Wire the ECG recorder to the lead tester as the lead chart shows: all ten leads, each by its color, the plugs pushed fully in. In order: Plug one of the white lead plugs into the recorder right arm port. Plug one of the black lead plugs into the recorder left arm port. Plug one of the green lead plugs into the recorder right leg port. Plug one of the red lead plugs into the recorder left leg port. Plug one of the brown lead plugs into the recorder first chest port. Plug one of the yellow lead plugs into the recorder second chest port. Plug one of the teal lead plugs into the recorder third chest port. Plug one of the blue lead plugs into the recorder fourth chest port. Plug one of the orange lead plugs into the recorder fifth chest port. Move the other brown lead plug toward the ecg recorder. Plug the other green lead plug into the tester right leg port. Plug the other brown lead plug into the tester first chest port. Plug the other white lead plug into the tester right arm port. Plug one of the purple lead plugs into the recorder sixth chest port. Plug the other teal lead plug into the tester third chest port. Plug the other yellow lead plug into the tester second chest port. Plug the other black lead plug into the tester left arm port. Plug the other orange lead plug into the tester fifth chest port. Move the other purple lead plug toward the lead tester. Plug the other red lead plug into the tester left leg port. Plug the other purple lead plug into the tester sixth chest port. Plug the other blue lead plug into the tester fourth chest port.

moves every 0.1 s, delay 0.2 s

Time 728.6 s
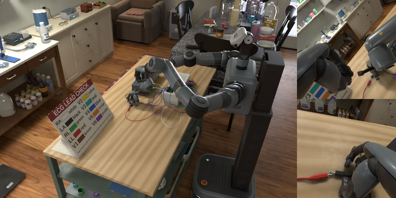C534 R472776638481594473440510579012t517527608i526566609m506544575r487540567e573701668 L492704604487598515565520426000t515461621i524451624m506449625r487449621e558682502

R500505500
R501504500
R500500500
R500500500
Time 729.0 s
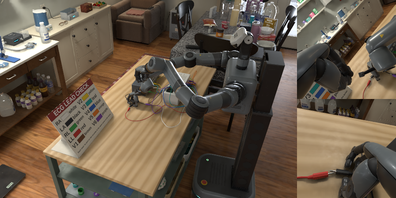C534 R472778638480594473440510579011t517527608i526565608m506544575r487540566e573702667 L492703604487598515565520426000t515461622i524451624m506449625r487449621e558682502

hold
hold
hold
hold
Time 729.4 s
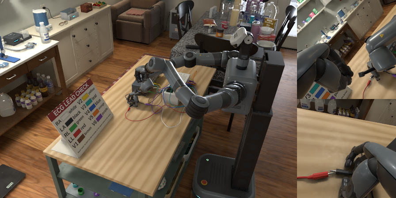C534 R472778638480594473440510579011t517527608i526566609m506544575r487540567e573702667 L492704604487598515565520426000t515461622i524451624m506449625r487449621e558682502

hold
R501500500t500504500i500496500
R501500500500500499500t500505500i499495500
hold
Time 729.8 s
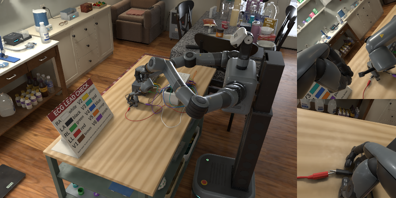C534 R472778638480594473440510579011t517527608i526566609m506544575r487540567e573702667 L492704604487598515565520426000t515461622i524451624m506449625r487449621e558682502

Ri499495500
Ri499495500
Rt500501500
Rt500503500i499495500
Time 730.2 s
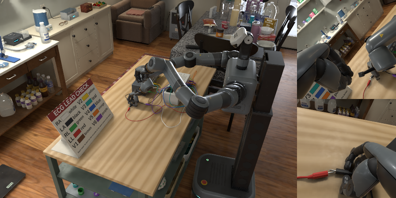C534 R472778638481595473440510579003t517532608i525559609m506544575r487540567e573702667 L492704604487598515565520426000t515461622i524451624m506449625r487449621e558682502

Rt500504500i500501500
R500501499t501504498i500496498m500500499
Rt501510495i499490494m500500497r500500497
Rt503515492i499484491
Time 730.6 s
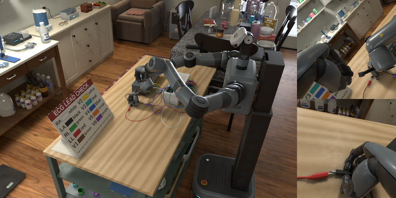C534 R472777638481595473440511579001t517533608i525557609m506544575r487540567e573702667 L492704604487598515565520426000t515461622i524451624m506449625r487449621e558682502

Rt503516492i499485490m500500497r500500497
Rt503514493i499486492m500500497r500500497
Rt503512495i499489494m500500497r500500497
Rt502507497i499493496m500500497r500500497
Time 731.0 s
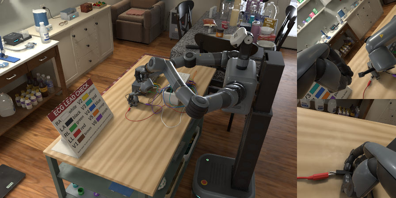C534 R472778637481595473440511579000t516535607i525555608m506544571r487540563e573702667 L492704604487598515565520426000t515461622i524451624m506449625r487449621e558682502

Rt503508496i500491495m500500497r500500497
Rt503510495i499490494m500500497
Rt503512495i499488493m500500497r500501497
Rt504514494i499487492m500500497
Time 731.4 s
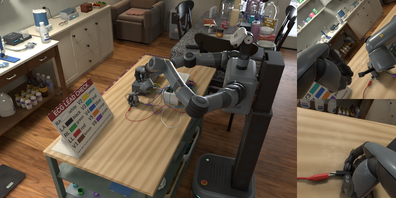C534 R472778637481595473440510579000t516534607i525554609m506544568r487540559e573702667 L492704604487598515565520426000t515460622i524451624m506449625r487449621e558682502

Rt504515493i499486491
Rt504516492i499485490m500501498r500501499
Rr500502499
hold
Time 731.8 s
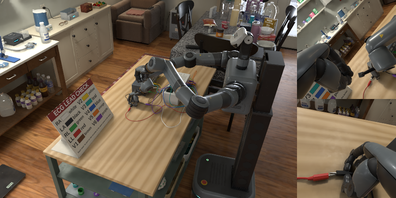C534 R472778637481595473440511579000t516535607i525554609m506544564r487541557e573702667 L492704604487598515565520426000t515460622i524451624m506449625r487449621e558682502

hold
hold
Li500498500
R500496501
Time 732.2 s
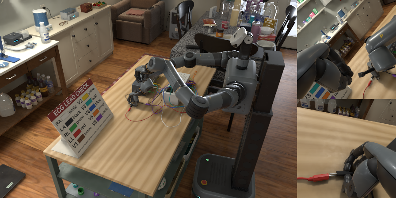C534 R472778637481595473440511579000t515535607i525554609m506545563r486543556e573702666 L492704604487598515565520426000t515460622i524451625m506449625r487449621e558682502

R500483501500501500500
R499467500500503499500t505513494i499487492
R499453500499508497500t504509496i499491495m500500499
R501446501497514496500t504507497i500493496
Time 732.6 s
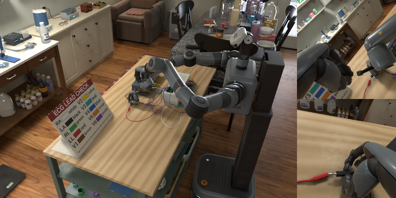C534 R472773638481595474441511580000t515535607i525554609m506545563r486543556e573700667 L492704604487598515565520426000t515461622i524451624m506449625r487449621e558682502

R505443506496518496500t504508497i499492495
R511447514495519495500t504510495i499490493m500500501
R522460528494521495500t504512494i499489492
R532473540493522495500t504514493i499487491 L501501505
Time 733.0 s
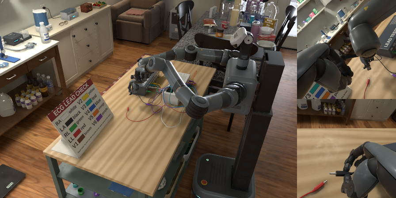C534 R473753639481594473457516589000t515534607i525554609m506545562r486543556e573690667 L492704604487598515565520426000t515461622i524451624m506449625r487449621e558682502

R537483547493523496500t504515492i499486490 L501505518
R538490549492524496500t505516491i499485489 L501510533500501500500
R538495550492524496500 L501515545501504501500
R538498550492524497500t505516492 L501519552501506501500
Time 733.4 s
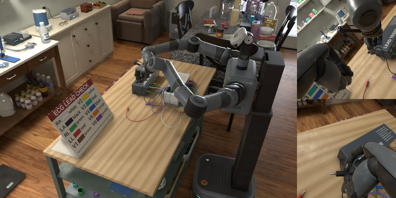C534 R487739656476593471493528596000t515535607i525554609m506545564r486543556e579680681 L492705609487598515564520426000t515461622i524451624m506449625r487449621e556683504

R539500549491524498500 L501522556502507501500e478513539
R540502549491523499500 L502523557502508502500e481512541
R540506549492522499500 L502523557502509502500e484515542
R539511548493521500500 L502523557503510502500e487515544
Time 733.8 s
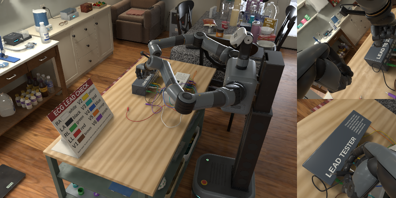C534 R503738677468589469527540587000t515535607i525554609m506545564r486543556e591678700 L492714632488598518557522421000t515461622i524451624m506449625r487449621e546688519

R536518544494519500500 L501524556503510502500
R531524538494516500500i499485490 L502526556503509502500
R521528525496511500500t504511495i499489493m500500499 L502528555503509501500
R512526513498507500500t504507497i499493495 L503530553503509501500
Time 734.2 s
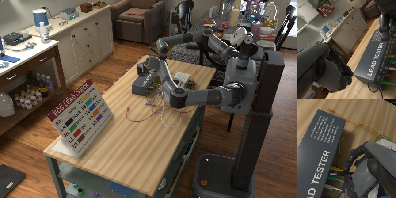C534 R519744697458586471551549571000t515535607i525554609m506545564r486543556e608680714 L493724657489597522544525414000t515461622i524451624m506449625r487449621e540694538

R504515505 L503532550503508501500
R501504501500501500500 L504532544502507501500
L505529533502505502500e509511533
L504524522
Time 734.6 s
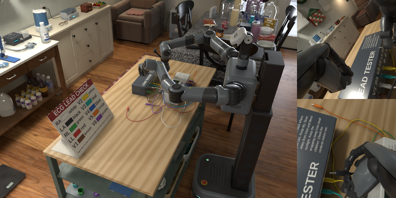C534 R523752702455585472557551565000t516534607i525555609m506545563r486543556e614683717 L494738680491596526533528410000t515461622i524451624m506449625r487449621e541701560

L502513510501501501500
hold
hold
hold
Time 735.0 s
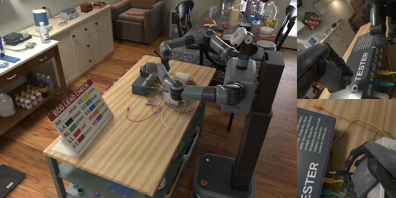C534 R523752702455585472557551564000t516534607i525555609m506545563r486543556e614683717 L496746688491596528529529409000t515461622i524451624m506449625r487449621e544705571

R503507499498501498500
R505513498496502495500
R506516497496502494500
R505515497496502494500
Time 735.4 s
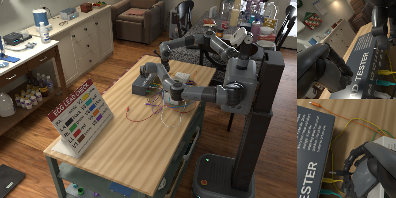C534 R524754702457585471559551563000t516534607i525555609m506545563r486543556e614684717 L496746688491596528529529409000t515461622i524451624m506449625r487449621e544705571

R506515497496502494500 Li500497500
R506515497496503494500
R506516497496503495500
R506515498496502495500
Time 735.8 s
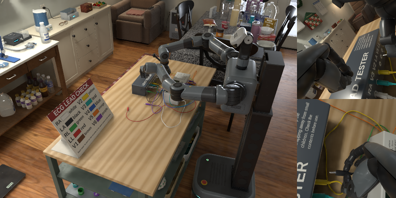C534 R526761701463587467565549558000t516534607i525555609m506545563r486543556e611687717 L496746688491596528529529409000t515461622i524451624m506449625r487449621e544705571

R504509499
R501502499499500499500
hold
hold
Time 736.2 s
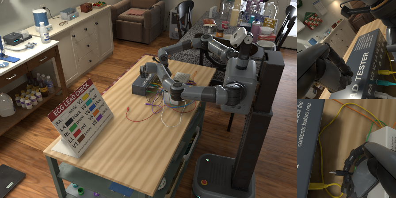C534 R528766700468588464569548554000t516534607i525555609m506545563r486543556e610690716 L496746688491596528529529409000t515461622i524451624m506449625r487449621e544705571

hold
hold
hold
R496504502502500503500 L500506500500500499500
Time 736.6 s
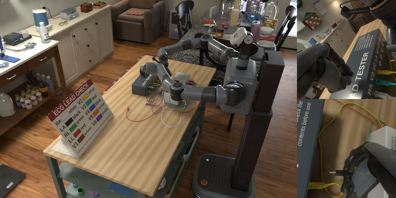C534 R528766700468588464570548554000t516534607i525555609m506545563r486543556e610690716 L496746688491596528529529409000t515461622i524451624m506449625r487449621e544705571

R492509504504500506500 L500513500
R491510505504500507500 L500515501
R492507504504500507500 L500513500
R492504504504500507500 L500510500
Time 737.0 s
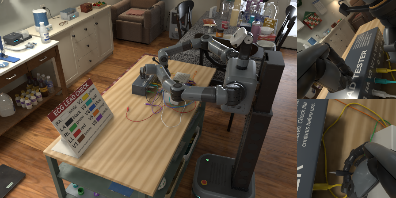C534 R526768701463587467567550556000t516534607i525555609m506545563r486543556e610691716 L496749688492596528529529409000t515461622i524451624m506449625r487449621e544706571

R493503503504500506500 L501509499t501499500
R494503503502500504500e498497499 L500511499t501490496i500503498m500504498
R494503502 L500513500t503481491i499509495m500507496
R494501502 Lt504477488i499512493m500509495
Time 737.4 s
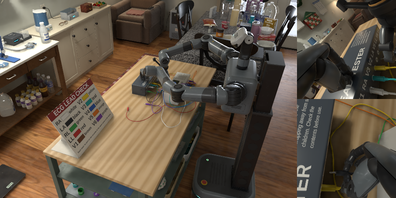C534 R523770702455585472562552558000t516534607i525555609m506545563r486543556e610691717 L496752688491595529529530409000t514459621i524450625m506449625r487449621e545708572

R495502503 Lt504477489
R494502503 Lt505478490i499511493
R495501502 Li499512494
R496501501 Lt505479491
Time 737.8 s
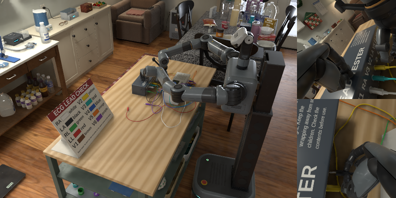C534 R521770703454584472562553558000t516534607i525555609m506545563r486543556e609691716 L496752688491595529529530409000t514455619i524451623m506449623r487449621e545709572

hold
Lt506479490i499514493
hold
Lt506479490
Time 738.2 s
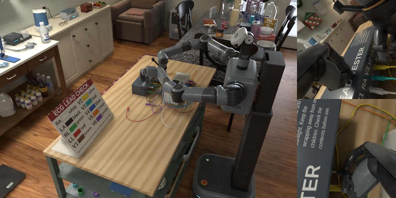C534 R520770703454584472562553558000t516534607i525555609m506545563r486543556e608691715 L496752688490595529529530409000t514454620i524450624m506449624r487449621e545709571

Li499515493
R498502502
hold
R498503502 Lt506479490
hold
R498502502
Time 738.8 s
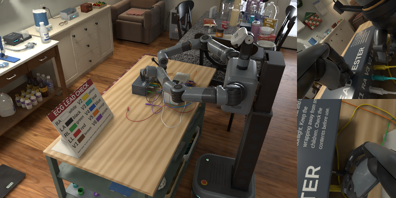C534 R520770703454584472561553558000t516534607i525555609m506545563r486543556e608691715 L496752688490595529529530409000t514453620i524450624m506448624r487449621e545709571

hold
R497501501 L499512500t506479490
R495501501t502509496i499491495m500500501 L499513500
R493501501t502511495i499489493 L499515500
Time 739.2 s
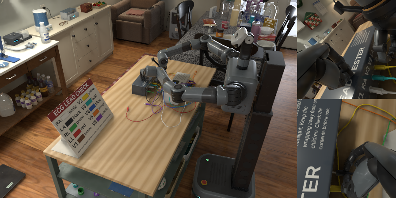C534 R520771704454584472561553558000t516534607i525555609m506545563r486543556e608691715 L496752688490595529529530409000t514453620i524450624m506448624r487449621e545709571

R492500502t503513494i499487492 L500516500
R490500502500500500500t504514493i499486491
R489501503t504515492i499484489
R489502503t505516492
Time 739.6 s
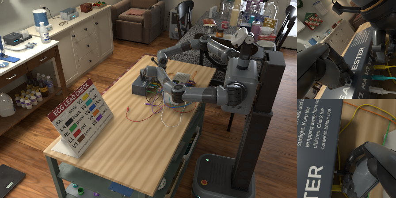C534 R519770704454584472562553558000t515535607i525555609m506545563r486543556e607692715 L496752688490595529529531409000t514453620i524450624m506448624r487449621e545709571

R488501504t505515492
R488501504
R488502503
L500516501
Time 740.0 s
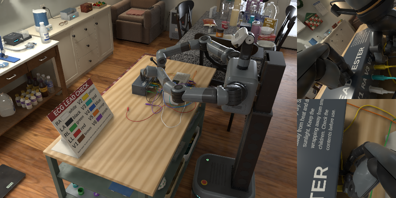C534 R517770705454584472562553558000t514536606i525555609m506545564r486543556e605692714 L496752688490595529529531409000t514452620i524450624m506447624r487449621e545709571

hold
R490502502 L499516501
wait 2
R495501500t503508497i499490495
R500501499t500501500i500499500
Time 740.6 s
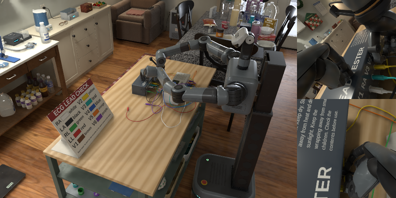C534 R516770705454585472562553558000t513537606i525555609m506545564r486543556e604693713 L496752687490595529528531409000t514452620i524450624m506447624r487449621e545709571

R500502498t500499500i500501500 L499516501
R500503497t500498499i500501499 L499515501
Rt500498499i500501499 L499506500499500499500
R499503499500500499500t500497500i500502500 L499495498500500500500
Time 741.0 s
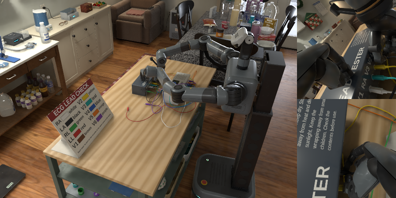C534 R516770704454584472561553558000t514535607i525557610m506545564r486543556e605692714 L496752688490595529529531409000t514452620i524450624m506447624r487449621e545709571

R500502500t501492501i501509500m500499504r500499503 L499483494
R501497500t503490503i501510500m500499507r500497506 L499471487501499500500
R504483504t503494501i501506500m500498507r500498507 L498462475500497500500e491481471
R506468507501501500500t502499500i500501500m500500506r500498506 L497458463499494499500e490477462
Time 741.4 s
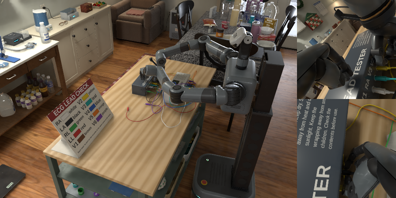C534 R516771704454585472562552558007t514530607i525563609m506544566r487542558e605692714 L495747686490595529529531409000t514452621i524450624m506447625r487449621e544708568

R507454507502501499500m500500504r500500505 L497458454498492498500
R509446508503502499500t501501500m500501503r500500503 L497462448497492498500
R519453519503503499500m500500502 L498467444497491499500t506482491i499514493m500510495
R530466534503504498500 L499471442497490498500t504490495i499509496m500507496
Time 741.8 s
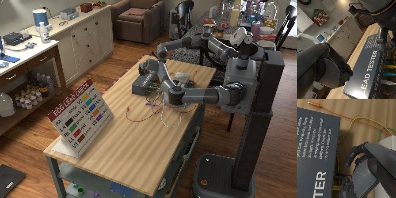C534 R519755707454585475563551559012t517527607i526566609m506544573r487540565e609686716 L494730669488596527538529412000t514452621i524450624m506447625r487449621e540700553

R537478544504504498500 L499474441497490498500t503498498i500504498m500504498e509482450
R540487548504504497500e536490509 L499476441497491498500t502505501i500500501m500502499
R541492548504504497500 L498477440497491498500t501505501
R540493547505504497500 L498477439497491498500m500501500
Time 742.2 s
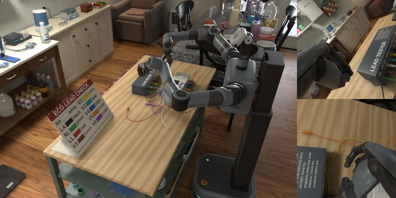C534 R533742723455587482567546557011t517527608i526566609m506544575r487540566e622680720 L494718644486597522551526418000t515454620i524449624m506447625r487449621e542693531

R541496547505504497500 L498479439498492497500
R541497547505505497500 L498480443498493498500
R541499548505505497500 L497484452498494498500m500501499
R541499548505505497500 L497488463498496498500i500499500
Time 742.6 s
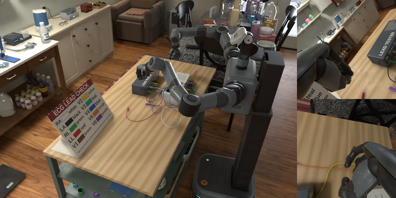C534 R548739741457590489572541556011t517527608i526566609m506544575r487540566e637677722 L493709621486597518560523423000t515458621i524449625m506448625r487449621e550686512

R541499548505505497500 L498494479
R541500549505505497500
R540500548504505497500 Lm500501500
R540501548504505496500
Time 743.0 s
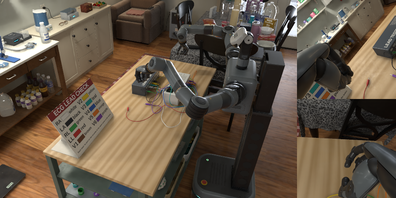C534 R569739765461592500578533553011t517527608i526566609m506544575r487540566e648676722 L492704604487598516565520427000t514459621i524451625m506448625r487449621e558683502

R540502547505505496500 Lm500502500
R538502544505504497500 Lm500502499
R533502538504504498500
R526502530503503498500 Li500497501
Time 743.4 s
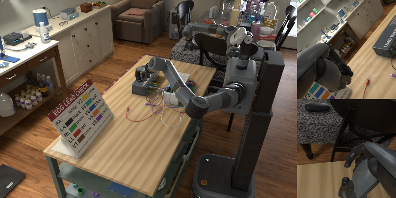C534 R586739787466594509583526549011t517527608i526566609m506544575r487540566e654677722 L492704604487598515565520427000t514459621i524451624m506449625r487449621e558683502

R515501517
hold
Li500499500
L500500499
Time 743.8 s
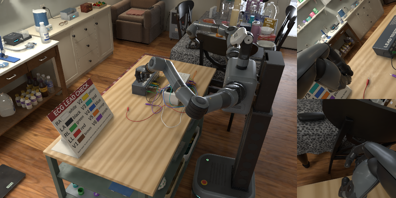C534 R595740798468594512585522547011t517527608i526566609m506544575r487540566e655677722 L492704604487598515565520427000t515459622i524449625m506449625r487449621e558683502

hold
hold
R501500499
hold
R501499499 Lt500499499
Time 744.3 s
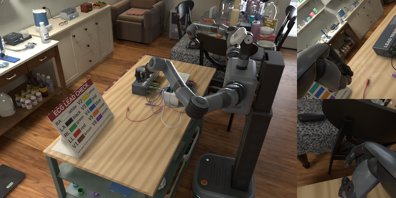C534 R595740797469594513585522547011t517527608i526566609m506544575r487540566e655677722 L492704604487598515565520427000t515460622i524450625m506449625r487449621e558683502

hold
hold
hold
B500500503
B500500512
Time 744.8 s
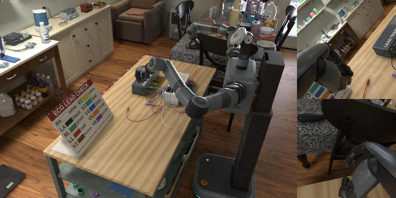C534 R596740797469594513585522547011t517527608i526566609m506544575r487540566e656677722 L492704604487598515565520427000t514460621i524451625m506449625r487449621e558683502

B500500526
R498500499 L500500498 B500500542
R497499498 B500500554
L499501497 B500500563
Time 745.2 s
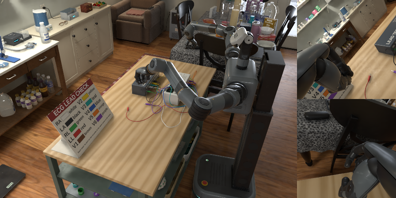C534 R586740795468594511583522551011t517527608i526566609m506544575r487540566e651677722 L492704597486598514569520430000t514460621i524451625m506449625r487449621e561683499

R499499499 B500500569
B500500573
B500500574
B500500571
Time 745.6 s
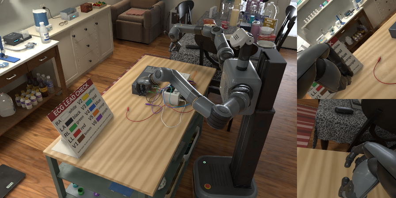C534 R548740778466594505571522566011t517527608i526566609m506544575r487540566e628677720 L494704566484598512581520445000t514460621i524451625m506449625r487449621e580683484

Li500498500 B500500566
B500500558
Lt501498500 B500500547
R501500501 B500500534
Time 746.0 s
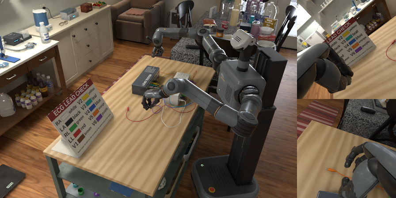C534 R511740753466594498556522580011t517527608i526566609m506544575r487540566e601677712 L504704534482598508591520463000t514460621i524451624m506449625r487449621e605683472

R502500501 L500499502 B500500520
R502500502
L500499502
R501501502
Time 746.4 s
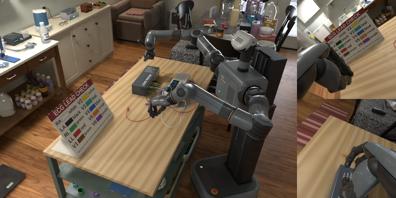C534 R498739739467594495549522585011t517527608i526566609m506544575r487540566e588677706 L510704521481598507594520471000t515460622i524451624m506449625r487449621e619683468

hold
hold
hold
L500500500
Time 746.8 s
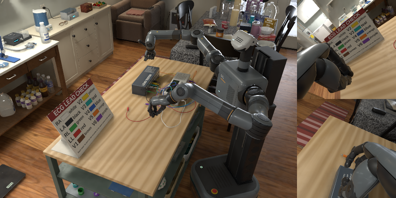C534 R498740740466594495549522584011t517527608i526566609m506544575r487540566e589677706 L510704522481598506594520471000t515460622i524451624m506449625r487449621e618683468

Lt500499500
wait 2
R504501516501501500500
R507503533503503500500
R510506547504504499500
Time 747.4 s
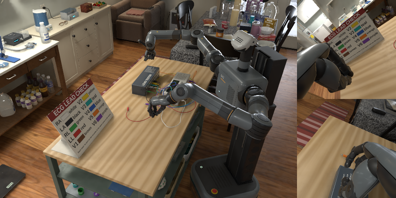C534 R499740741466594495549522584011t517527608i526566609m506544575r487540566e589677706 L510704522481598506594520471000t514460622i524451624m506449625r487449621e618683468

R511510554504504499500
R511520553504504499500
R509531545504504499500
R506544528505504500500
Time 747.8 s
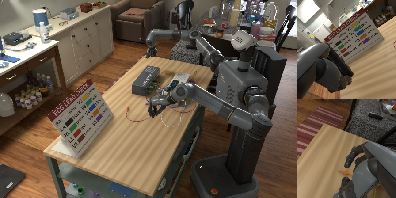C534 R503743762468595502554517582011t517527608i526566609m506544575r487540566e586680706 L510704522481598506594520471000t514460622i524451624m506449625r487449621e618683468

R503553510505503500500
R502551501503503500500
R502540499502502500500
R501521500
